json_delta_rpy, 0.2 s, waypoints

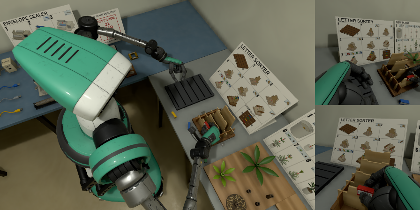R 488 -153 83, 23 59 -77, 97 -7 23, 3, tips 22 42 121, 22 63 126, 0 57 126, -11 43 56, -22 41 51. L 472 115 193, -11 -70 -70, -99 16 0, 19, tips 15 -30 124, 24 -64 125, 6 -64 126, -10 -41 66, -21 -39 59. Base. Camera 86 -406 1058, 21 44 -87, 89 -46 -2

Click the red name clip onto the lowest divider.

{"right": {"position": {"x": 1.1, "y": -0.1, "z": 2.6}, "rotation": {"roll": -0.1, "pitch": 0.1, "yaw": -0.5}, "grip": 0.00, "thumb": {"thumb_x": -2.1, "thumb_y": 27.2, "thumb_z": -14.2}, "index": {"index_x": -1.6, "index_y": -22.0, "index_z": -8.2}, "middle": {"middle_x": 4.9, "middle_y": -15.8, "middle_z": -9.1}, "ring": {"ring_x": 0.7, "ring_y": -0.3, "ring_z": 0.1}, "little": {"little_x": 0.4, "little_y": 0.0, "little_z": 0.0}}, "left": {"position": {"x": 0.1, "y": 0.1, "z": 0.6}, "thumb": {"thumb_x": 0.1, "thumb_y": 0.0, "thumb_z": 0.0}, "index": {"index_x": 0.0, "index_y": 0.3, "index_z": 0.0}, "ring": {"ring_x": 0.0, "ring_y": 0.0, "ring_z": 0.1}, "little": {"little_x": 0.3, "little_y": 0.0, "little_z": -0.1}}, "base": {"forward": 0.0, "left": -0.1, "turn_left": 0.0}}
